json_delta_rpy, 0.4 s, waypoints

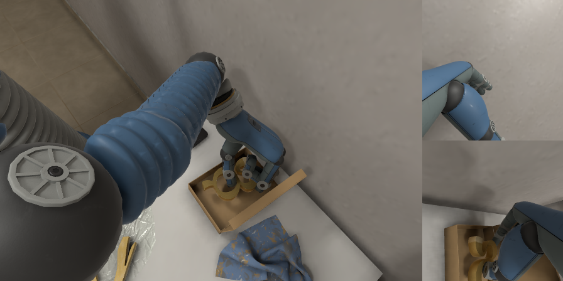R 510 -688 72, -38 -32 -87, 66 -76 -1, 28, tips 27 38 197, 27 113 199, 11 71 104, -18 68 93. L 531 -142 649, 45 -88 17, -87 -47 -17, 154, tips 26 17 196, 37 -167 198, 7 -168 200, -22 -169 194. Camera 268 -788 752, 32 33 -89, 78 -63 5

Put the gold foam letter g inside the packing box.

{"right": {"position": {"x": 0.1, "y": -0.2, "z": -41.6}, "rotation": {"roll": 0.0, "pitch": -0.2, "yaw": -0.3}, "grip": 0.09, "thumb": {"thumb_x": 0.3, "thumb_y": 3.4, "thumb_z": -0.5}, "index": {"index_x": 0.8, "index_y": -3.3, "index_z": -0.2}, "middle": {"middle_x": 0.0, "middle_y": 0.0, "middle_z": -0.1}, "ring": {"ring_x": 0.0, "ring_y": 0.1, "ring_z": 0.0}}, "left": {"position": {"x": 0.7, "y": -0.5, "z": -0.3}, "rotation": {"roll": -0.1, "pitch": -0.1, "yaw": 0.0}}}
